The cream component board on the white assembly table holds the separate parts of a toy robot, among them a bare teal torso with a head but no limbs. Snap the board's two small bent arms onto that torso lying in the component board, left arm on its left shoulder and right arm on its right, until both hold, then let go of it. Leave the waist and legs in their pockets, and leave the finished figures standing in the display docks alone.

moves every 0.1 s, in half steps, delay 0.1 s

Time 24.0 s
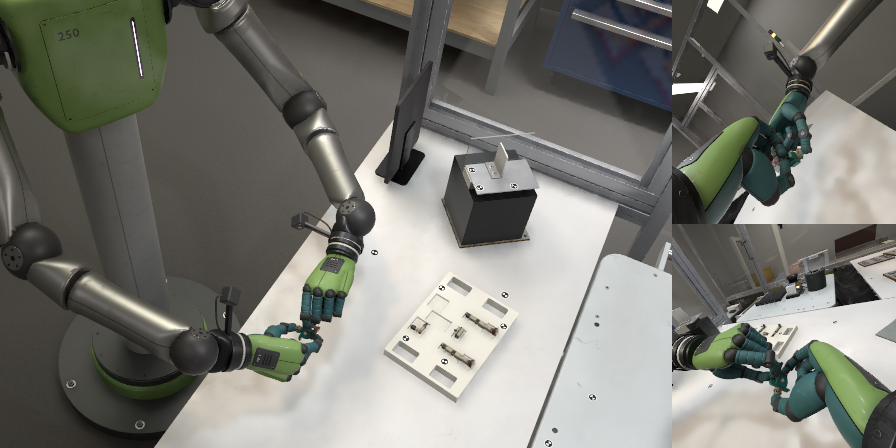C549 R502786433538556574589501454020t514523624i515571625m506545562r490543556l478542551e389754448 L504783433488576436537563569000t517466607i519446608m506455563r490457556l478459551e499767560

L495500504
L496500502
L495502501t500496499i501504497
Rt504517496 L495502501t500497499m500500501r500501501l500500501
L495500501
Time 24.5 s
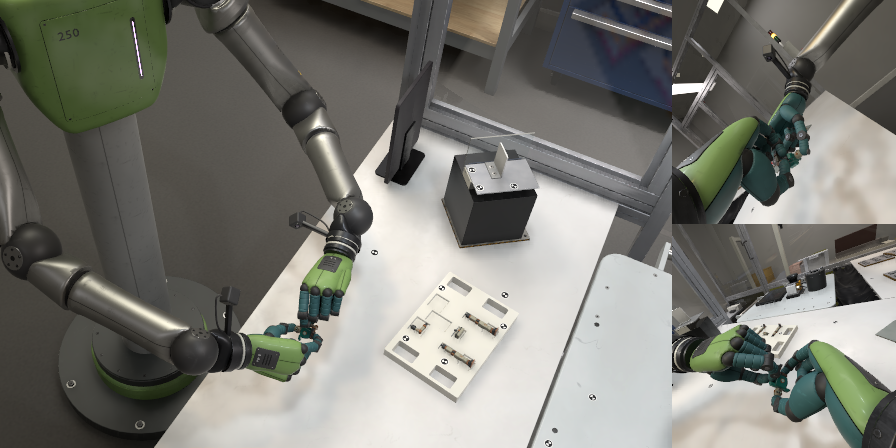C549 R502786433538556574589501454021t513522624i515570625m506545562r490543556l478542551e388754448 L503783434488576436537563569000t516465607i519445608m506455563r490457556l478459551e499768561

L496500502t501496498
Li501505497
L503500499m500500499r499499499l500500499
L506500497
L506500497i501504497
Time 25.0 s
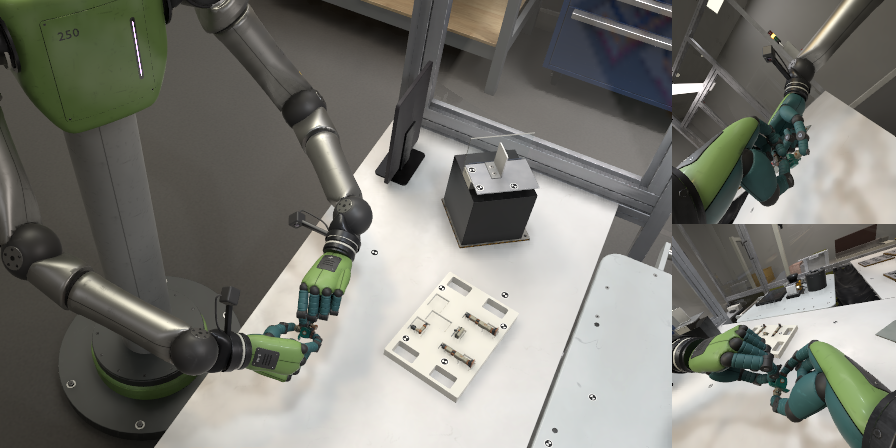C549 R502785433538556574589501454021t514522624i515570625m506545562r490543556l478542551e389754448 L504783434488576436537563569000t517465606i519446608m506455563r490457556l478459551e499768561

L506500497l501500500
L506500497m500500501r500500501l501500501
L506500497
hold
Lr500500499
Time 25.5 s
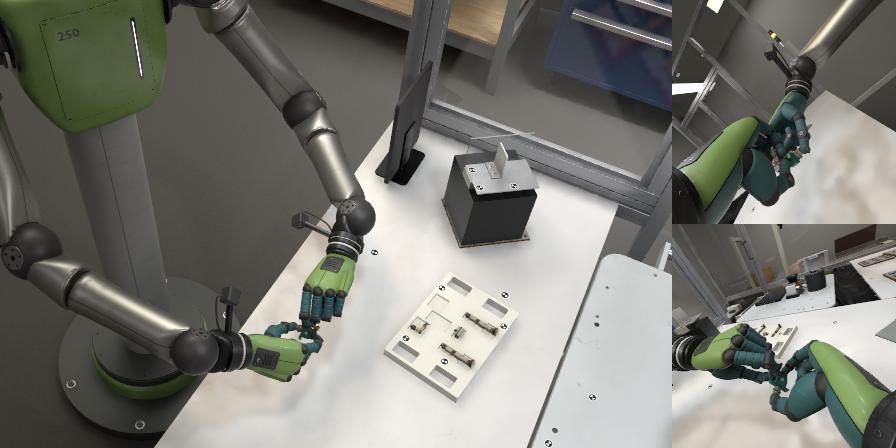C549 R502785433538556574589501454020t516523624i514571625m506545562r490543556l478542551e389754448 L505783433488576436537563569000t517465606i519445607m506455564r490457557l478459552e499767560

Rt499516497 Lm500499499l500500499
hold
hold
L500500500t500498499i500502499
L497500501t500499500i500501500m500501501l500500501
Lt500501500i500499500
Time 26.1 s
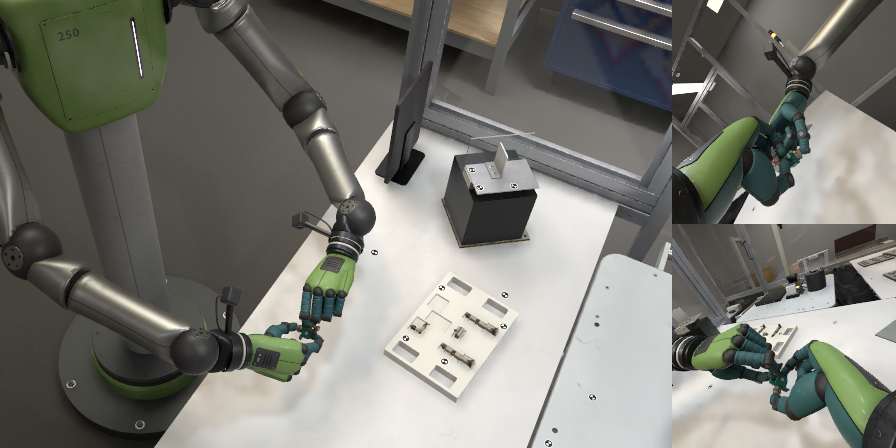C549 R502785433538556574589501454020t515524624i514572625m506545562r490543556l478542551e389754448 L505783433488576436537563569000t517465606i519445607m506455563r490457556l478459551e499767560

Lt500502500i500498500
Lt500503500i500497499
Lt500503500i500497500
Lt500507500i499491500m500501504r500501504l501501502
Lt500504500m500500506l501501503
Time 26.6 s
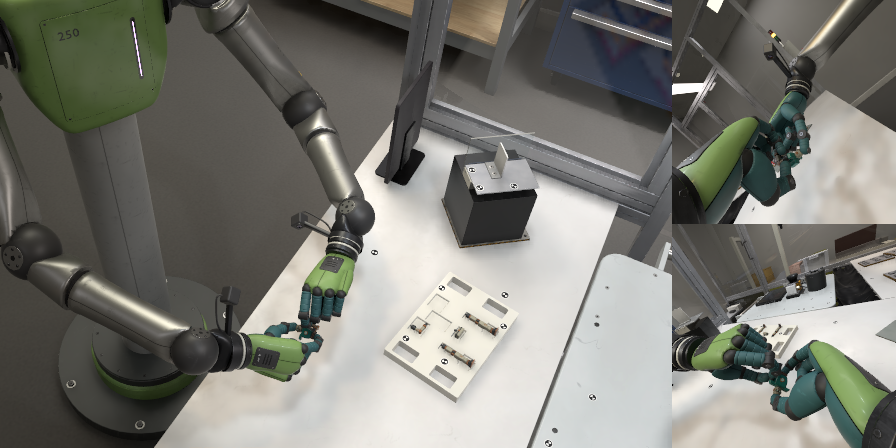C549 R502785433538556574589501454020t514523624i514571625m506545562r490543556l478542551e389754448 L505783433488576436537563569005t517469606i519442607m506456564r490457556l478459552e499767560

Li499494500m500500506r501503504l501503504
Lm500500506r500501505l501502503
Lr500501505l501502503
L502496504m500500503r500500504l501500502
L507490509
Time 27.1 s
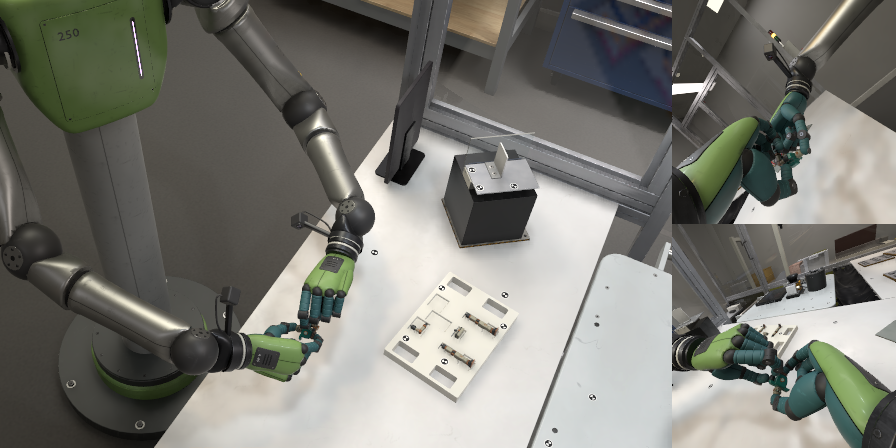C549 R502785433538556574589501454020t514523624i514571625m506545562r490543556l478542551e389754448 L505783433488576436537563569012t517473606i518434607m506456572r490460563l479462557e499767560

L515486514m500500501l500500501
L520484517r500500501l500500501
L529482517503500499500
R502500501 L538484518506502497500l500499501
R505502503492500505500 L545488515510504494500
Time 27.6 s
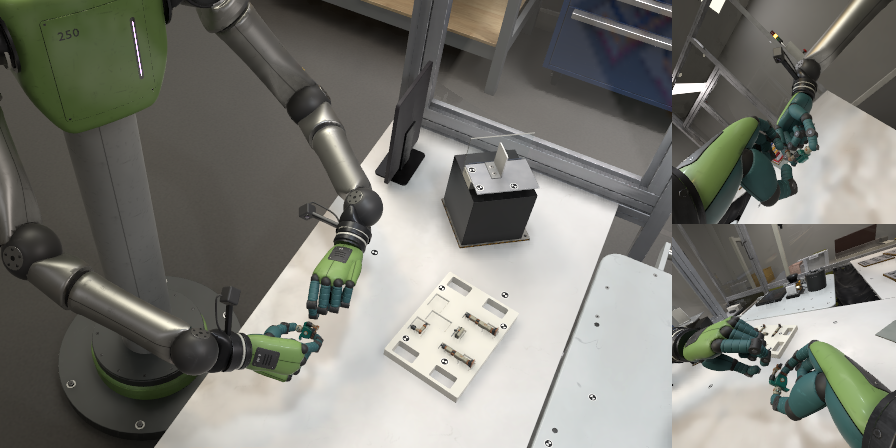C549 R502785433538556574589501454020t514523624i514571625m506545562r490543556l478542551e389754448 L510779437489577437537562569012t517472606i518434607m506456574r490460566l479462559e503764563

R509504505485500510500 L547494511517506491500
R511508509479502516500 L546496509518506490500
R513512510475504518500e502480485 L546500509518506490500
R516510512473504519500 L547502507517506491500
R514514511473504521500 L547504507518506490500
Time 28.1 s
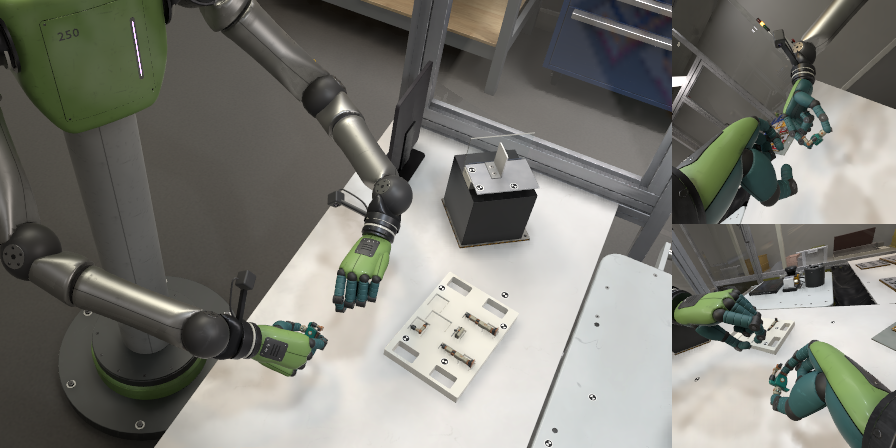C549 R505788434531572562588504452020t514523624i514571625m506545562r490543556l478542551e390750445 L523778441493586450546547575012t517472606i518434607m506456574r490460566l479461559e511756559

R514514511473504521500 L547508507519506491500
R513514510473504519500 L547510507519506491500
R511516509473504519500 L544512508518506490500
R511518509472504520500 L544512508518506490500
R511518509472504520500 L542516508518506490500
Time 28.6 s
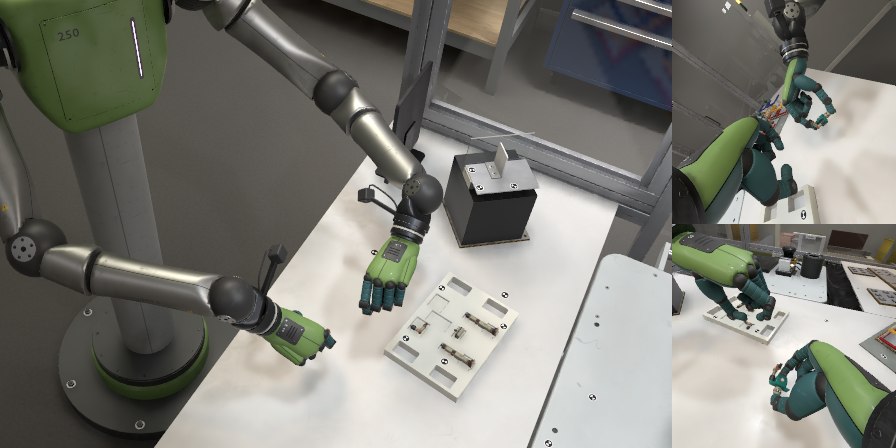C549 R508793436518590541585507447020t514523624i514571625m506545562r490543556l478542551e395745445 L536781443499594466553530579012t517472606i518434607m506456574r490460566l479461559e516747551

R508522507474504520500 L542516508518506490500
R506526506479502516500 L541520510518506490500
R507532504485502510500 L541520510518506490500
R503532502492502505500 L536522514517506491500
R501528503 L535522516513504494500
